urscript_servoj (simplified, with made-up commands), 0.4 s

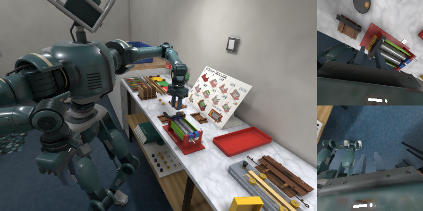R joints 96 96 -95 139 -89 90 28, 270 -346 174, 0 1 -100, 26 -96 -1, 25. L joints 95 63 -102 120 -91 83 -56, 387 255 145, 0 0 -100, 91 -40 0, 31. Torso joints 405. Base. Camera 623 -551 597, -34 81 -48, 91 41 4
right: servoj([1.6701, 1.6789, -1.6540, 2.4318, -1.5595, 1.5786, 0.4879])
right: rq_move(197)
left: servoj([1.6645, 1.0944, -1.7746, 2.0995, -1.5955, 1.4411, -0.9852])
left: rq_move(184)
set_torso([0.405])
set_base([0.000, 0.000, 0.0000])

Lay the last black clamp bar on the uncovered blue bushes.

left: servoj([1.6522, 1.2265, -1.7624, 2.1867, -1.6189, 1.4564, -0.5879])
set_base([0.000, 0.000, -0.0004])
